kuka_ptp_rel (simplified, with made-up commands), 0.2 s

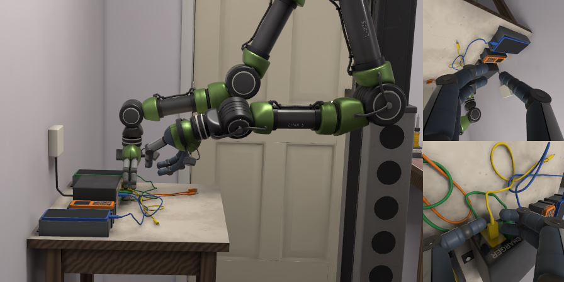R joints 1 18 61 -6 -78 -91, 561 -159 856, -2 56 -83, -3 83 56, 19, tips 0 -19 129, 12 17 131, -12 18 130. L joints 8 -27 117 30 -20 -172, 468 181 1012, 57 -44 -70, 81 45 37, 17, tips 0 17 146, 12 -16 147, -12 -17 147. Torso joints 788. Base. Camera 394 1726 1347, -4 -98 -17, -100 3 3

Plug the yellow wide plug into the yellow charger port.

R: PTP_REL {A1 0.00, A2 -0.10, A3 0.18, A4 0.00, A5 -0.05, A6 -0.01}
R: GRIP(23.5)
L: PTP_REL {A1 0.00, A2 -0.08, A3 0.07, A4 0.05, A5 0.03, A6 -0.05}
L: GRIP(16.6)
